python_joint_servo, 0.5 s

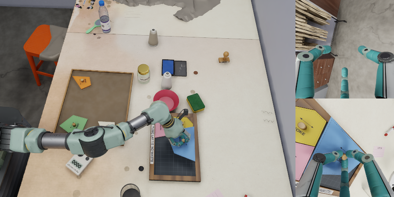R joints 28 109 -54 56 -112 76 -77, 140 -919 843, -13 -51 -85, -94 -20 26, 11, tips 0 -14 146, 10 6 146, -13 8 147. L joints 61 0 48 138 -8 -128 69, 343 568 889, 28 74 -61, 70 -59 -40, 73, tips 0 45 146, 39 -22 146, -39 -22 146. Torso joints 158. Base. Camera -345 -798 1987, 52 4 -85, 7 -100 -1
right.servo_j([0.496, 1.908, -0.942, 0.976, -1.953, 1.318, -1.349])
right.gripper.move(0.011)
right.move_thumb(0.000, -0.014, 0.146)
right.move_index(0.010, 0.006, 0.146)
right.move_middle(-0.013, 0.008, 0.147)
left.servo_j([1.062, 0.000, 0.843, 2.401, -0.147, -2.228, 1.212])
left.gripper.move(0.073)
left.move_thumb(0.000, 0.045, 0.146)
left.move_index(0.039, -0.022, 0.146)
left.move_middle(-0.039, -0.022, 0.146)
torso.move(0.158)
base.move(0.000, 0.000, 0.000)

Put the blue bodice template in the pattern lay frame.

right.servo_j([0.528, 1.876, -1.022, 0.979, -1.943, 1.252, -1.291])
right.gripper.move(0.000)
right.move_thumb(0.000, -0.004, 0.141)
right.move_index(-0.001, 0.000, 0.140)
right.move_middle(-0.001, -0.001, 0.140)
